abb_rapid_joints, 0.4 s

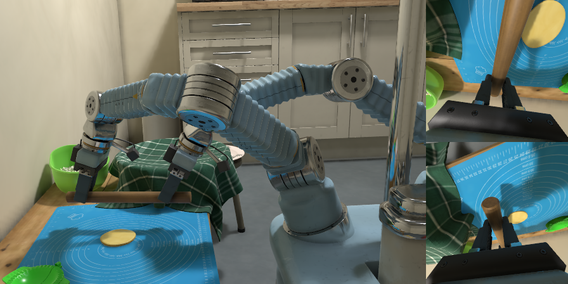R joints -86 71 11 56 -19 45 17, 67 509 83, 6 49 -87, -99 12 0, 26. L joints -24 -44 -71 106 -71 64 48, 90 709 83, 4 33 -94, -99 12 0, 26. Torso joints 27. Camera -864 436 457, 96 -4 -26, -5 -100 -3
T_ROB_R: MoveAbsJ [-85.6,71.1,10.7,56.3,-18.6,45.0,16.8], vmax, fine, tool0;
T_ROB_R: g_MoveTo 25.9;
T_ROB_L: MoveAbsJ [-23.6,-44.2,-71.1,106.0,-71.4,63.9,47.9], vmax, fine, tool0;
T_ROB_L: g_MoveTo 25.9;
Set_torso [27.3];

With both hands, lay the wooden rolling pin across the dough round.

T_ROB_R: MoveAbsJ [-92.1,77.3,9.9,48.6,-18.6,46.0,21.5], vmax, fine, tool0;
T_ROB_R: g_MoveTo 0.0;
T_ROB_L: MoveAbsJ [-22.4,-53.1,-72.4,103.2,-77.3,65.6,41.8], vmax, fine, tool0;
T_ROB_L: g_MoveTo 0.0;
